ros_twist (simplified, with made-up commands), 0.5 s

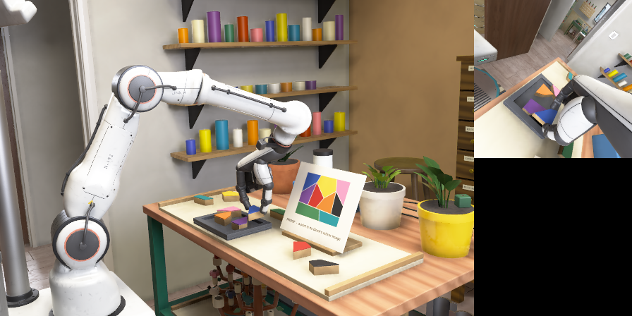R 564 24 78, 0 0 -100, -17 99 0, 25, tips 21 35 176, 22 97 178, 9 64 89, -14 61 80, -31 59 73. Base. Camera -204 -1054 483, 54 82 -20, 83 -56 -4

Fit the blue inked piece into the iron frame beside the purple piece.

twist: {linear: {x: -0.002, y: 0.004, z: -0.002}, angular: {x: 0.01, y: 0.04, z: 0.00}}
gripper: {position: 0.010}
thumb: {thumb_x: 0.000, thumb_y: 0.000, thumb_z: 0.000}
index: {index_x: 0.000, index_y: 0.000, index_z: 0.000}
middle: {middle_x: 0.000, middle_y: 0.000, middle_z: 0.000}
ring: {ring_x: 0.000, ring_y: 0.000, ring_z: 0.000}
little: {little_x: 0.000, little_y: 0.000, little_z: 0.000}
cmd_vel: {linear: {x: 0.000, y: 0.000}, angular: {z: 0.000}}
